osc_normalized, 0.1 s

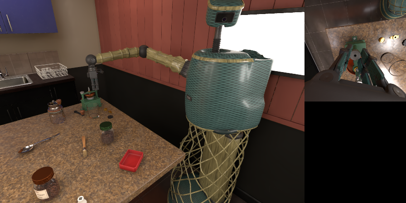R 773 -577 169, 0 0 -100, 1 100 0, 27. Base. Camera 730 838 637, -29 -86 -41, -95 32 0

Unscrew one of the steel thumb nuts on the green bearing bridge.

[-0.003, -0.002, 0.000, 0.000, 0.000, 0.009, 1.00, 0.000, 0.000, 0.000]
